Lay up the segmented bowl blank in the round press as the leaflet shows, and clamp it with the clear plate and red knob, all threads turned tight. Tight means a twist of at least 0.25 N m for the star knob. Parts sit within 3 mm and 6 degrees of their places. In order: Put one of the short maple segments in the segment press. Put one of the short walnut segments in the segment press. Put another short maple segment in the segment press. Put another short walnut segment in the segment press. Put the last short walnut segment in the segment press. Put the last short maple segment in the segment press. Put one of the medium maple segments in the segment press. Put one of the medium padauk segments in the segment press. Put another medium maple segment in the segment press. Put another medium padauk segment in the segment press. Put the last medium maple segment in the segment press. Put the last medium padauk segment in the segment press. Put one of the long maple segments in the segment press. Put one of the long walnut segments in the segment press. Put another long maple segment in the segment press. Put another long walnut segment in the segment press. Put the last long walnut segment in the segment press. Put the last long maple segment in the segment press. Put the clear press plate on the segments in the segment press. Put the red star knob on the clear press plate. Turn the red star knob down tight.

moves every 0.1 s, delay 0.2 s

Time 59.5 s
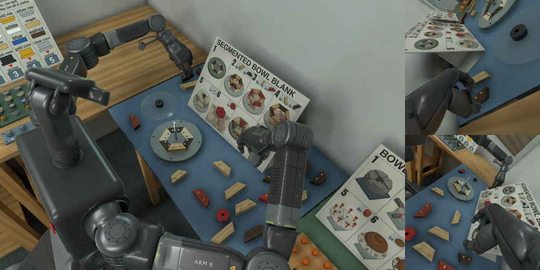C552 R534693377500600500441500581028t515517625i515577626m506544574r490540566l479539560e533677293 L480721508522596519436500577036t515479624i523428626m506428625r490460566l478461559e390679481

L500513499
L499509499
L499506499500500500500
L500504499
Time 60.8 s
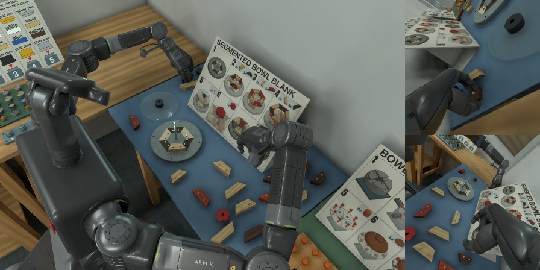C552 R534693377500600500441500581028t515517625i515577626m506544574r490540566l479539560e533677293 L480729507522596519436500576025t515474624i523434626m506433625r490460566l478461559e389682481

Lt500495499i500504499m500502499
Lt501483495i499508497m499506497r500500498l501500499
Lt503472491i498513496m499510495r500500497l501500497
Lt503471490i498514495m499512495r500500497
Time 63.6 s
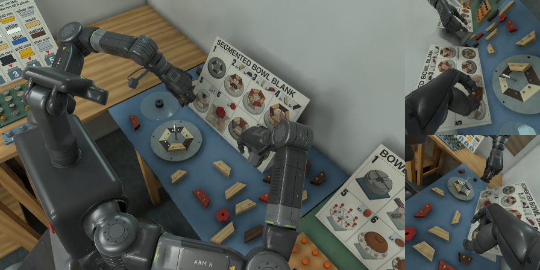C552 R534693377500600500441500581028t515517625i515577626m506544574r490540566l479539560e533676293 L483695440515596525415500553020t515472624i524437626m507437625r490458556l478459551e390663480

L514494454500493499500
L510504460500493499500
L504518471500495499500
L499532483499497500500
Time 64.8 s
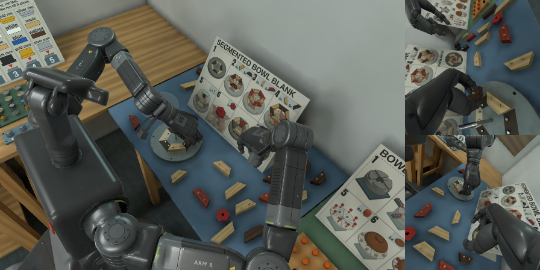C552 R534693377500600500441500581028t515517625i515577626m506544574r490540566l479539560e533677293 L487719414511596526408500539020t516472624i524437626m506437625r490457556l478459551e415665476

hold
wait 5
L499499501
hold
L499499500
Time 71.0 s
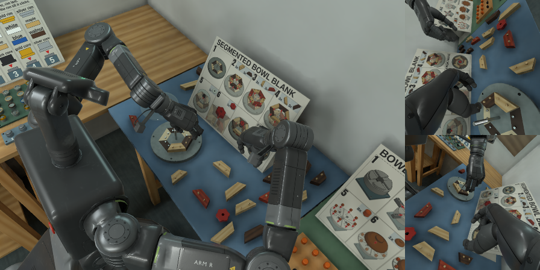C552 R534693377500600500441500581028t515517625i515577626m506544574r490540566l479539560e533677293 L487706413512595527408500539036t515479625i524427626m507428625r490460566l478461560e414659475

L491490542495492502500
L488495548495492502500e460509512
L488496548495492502500
L488497547495492502500
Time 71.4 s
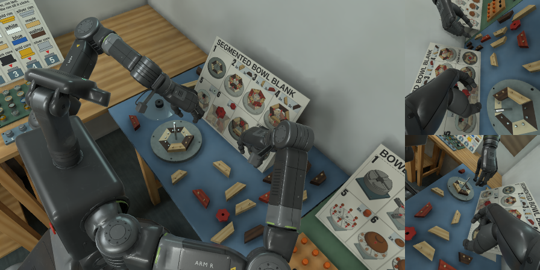C552 R535693377500600500441500581028t515517625i515577626m506544574r490540566l479539560e533677293 L488697421509597524406501533036t515479625i524427626m507428625r490460566l478461560e405657477

L488499546494492502500
L487499547494492501500
L487499547495492501500e470507501
L488498546495492501500
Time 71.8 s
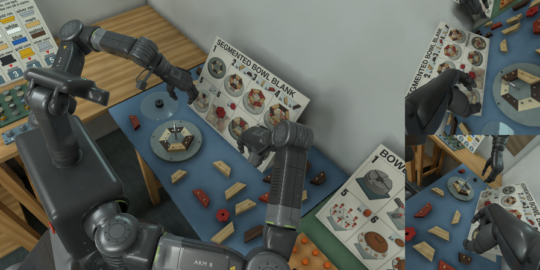C552 R534693377500600500441500581028t515517625i515577626m506544574r490540566l479539560e533677293 L482696443503599516402500521036t515479625i524427626m507428625r490460566l478461560e390662480

L489497544495493501500
L489499542495493501500
L491499538496493501500
L492498533496494500500
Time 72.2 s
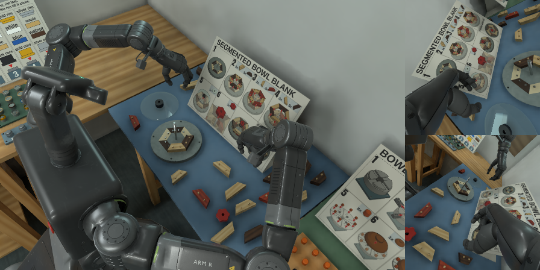C552 R534693377500600500441500581028t515517625i515577626m506544574r490540566l479539560e533676292 L476695463501600508400500510036t515479625i524427626m507428625r490460566l478461560e378665480

L493497527497495500500
L495498521498496500500
L496499515498497500500
L498499508
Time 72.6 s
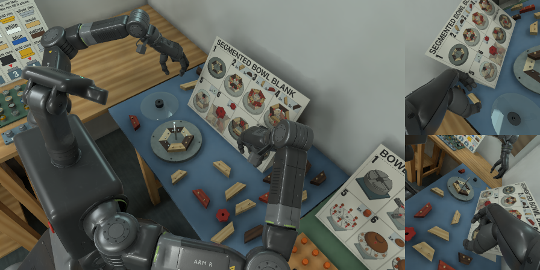C552 R534693377500600500441500581028t515517625i515577626m506544574r490540566l479539560e533676292 L473695477500600501400500501036t515479625i524427626m507428625r490460566l478461560e374667480

hold
hold
hold
hold
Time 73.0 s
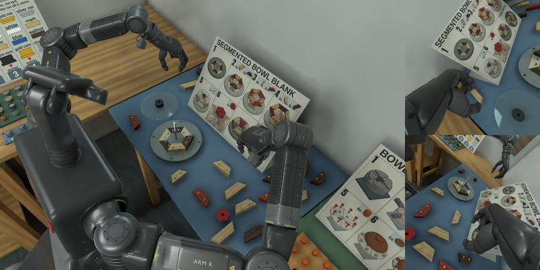C552 R534693377500600500441500581028t515517625i515577626m506544574r490540566l479539560e533676292 L472695481500600499400500499036t515479625i524427626m507428625r490460566l478461560e373668480

hold
L500498498
hold
hold
L499499499
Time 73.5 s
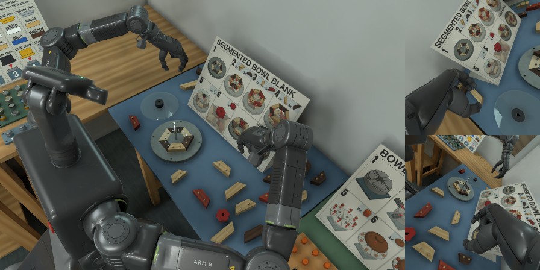C552 R534693377500600500441500581028t515517625i515577626m506544574r490540566l479539560e533676292 L472695481500600500400500499036t515479625i524427626m507428625r490460566l478461560e373668480

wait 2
Lt500502500i500497500m499502499
Lt500511502i498487502m499515490
Lt500523501i496476501m499527471
Lt500528498i494474498m500524459
Lt500522497i494482496m501512466
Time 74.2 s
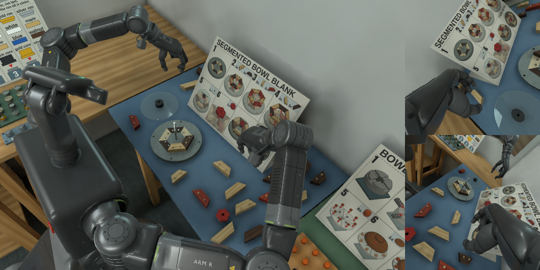C552 R534693377500600500441500581028t515517625i515577626m506544574r490540566l479539560e533676292 L472695481500600500400500499043t515486626i523418628m506438619r490460566l478461560e373668480

Li495491497m501502480
Lm500501491
Lm500500495
Lt500496501i500502500m500500498
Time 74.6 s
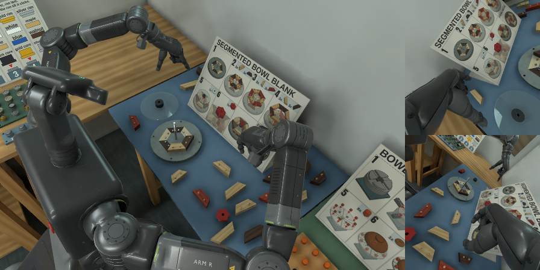C552 R534693377500600500441500581028t515517625i515577626m506544574r490540566l479539560e533676292 L472695481500600500400500499071t515512623i516395624m506456577r490460566l478461560e373668480

L503500503500499500500t500490502i500507502
L507501509499497500500t500486501i500511501
L513504516497494500500t500487500i500515501e512497501
Re501501501 L517506522496492500500t500490500i500512500
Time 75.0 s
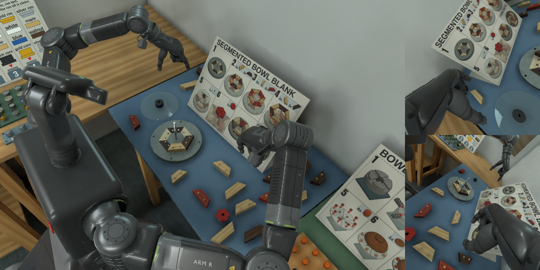C552 R534693377500600500441500581028t515517625i515577626m506544574r490540566l479539560e533676292 L473695482500600499400500498062t515505625i515399625m506457574r490460566l478461560e374668480

L521508526495490500500t500489500i500512500e521499502
L523511530494489500500t500486500i500512500
L525506531495489499500t500488500i500512500
L524510531495489499500t500490500i500506500
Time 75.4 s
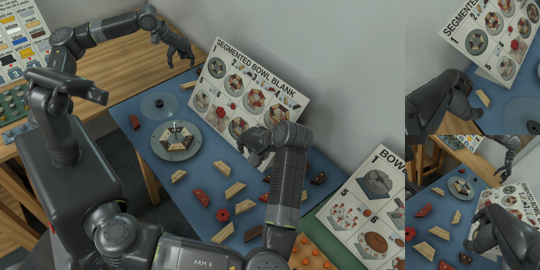C552 R534693377500600499441500581028t515517625i515577626m506544574r490540566l479539560e533677293 L481699492500600492401499485038t515490625i515417626m506457574r490460566l478461560e381668481

L525508531495488498500t500498500i500505500
L525508531495488498500t500498500i500504500
L526508531495489498500
L526510531495489498500t501490498i501511498m500500498r500500498l500500498
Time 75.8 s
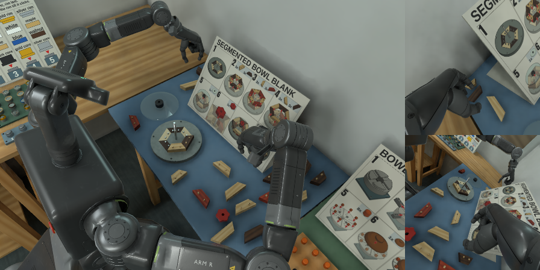C552 R534693377500600500441500581028t515517625i515577626m506544574r490540566l479539560e533677292 L491703505503599484405498469023t515480625i515426626m506457574r490460566l478461560e392669481

L524515527495490498500t500499500i500502500m500499500r500500501l501500500e538504491
L522521521497491498500i499498500m500500501r500500501
L518524514499494498500m500500501r500500501l500500501
L514525506t500501500
